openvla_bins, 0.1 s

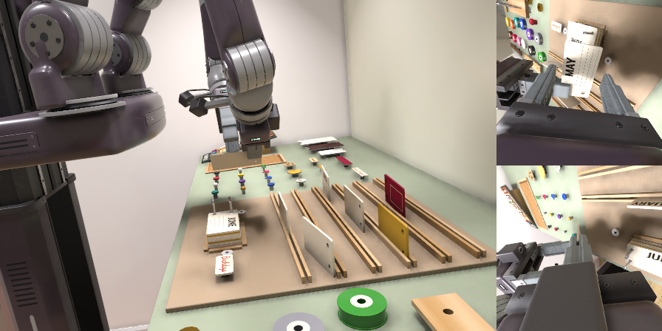R 11 -29 746, 5 51 86, 14 85 -51, 2. L -32 -37 781, 14 84 -52, 5 52 85, 70. Base. Camera 292, -12 -96 -23

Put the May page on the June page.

128 128 128 128 128 128 1 129 132 126 128 128 128 190 128 128 128
